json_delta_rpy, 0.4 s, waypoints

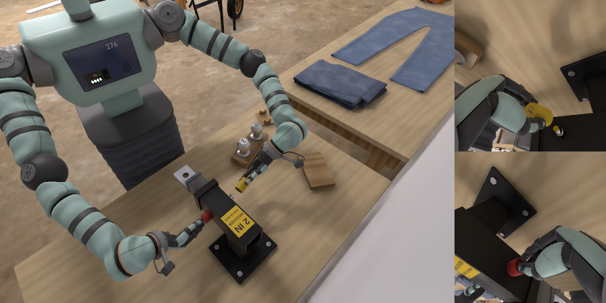R 561 6 130, -14 99 0, -8 -2 -100, 4, tips 13 31 105, 17 47 106, 3 48 105. L 525 190 123, 23 -96 -17, 53 -3 85, 21, tips 12 -21 104, 17 -54 105, 4 -55 105. Base. Camera 844 -60 765, -55 33 -77, 56 83 -4

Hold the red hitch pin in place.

{"right": {"position": {"x": 0.5, "y": -0.7, "z": -0.3}, "rotation": {"roll": 0.1, "pitch": 0.0, "yaw": 0.0}, "grip": 0.06, "thumb": {"thumb_x": 0.1, "thumb_y": -0.4, "thumb_z": 0.1}, "index": {"index_x": 0.0, "index_y": 0.2, "index_z": 0.1}, "middle": {"middle_x": 0.0, "middle_y": 0.2, "middle_z": 0.1}}, "left": {"position": {"x": 10.3, "y": -13.7, "z": 9.0}, "rotation": {"roll": -9.6, "pitch": -2.6, "yaw": -4.9}, "grip": 0.07, "thumb": {"thumb_x": 2.5, "thumb_y": -26.2, "thumb_z": -9.1}, "index": {"index_x": -0.4, "index_y": 19.6, "index_z": -7.9}, "middle": {"middle_x": -0.2, "middle_y": 8.5, "middle_z": -3.0}}, "base": {"forward": -0.1, "left": 0.1, "turn_left": 0.0}}
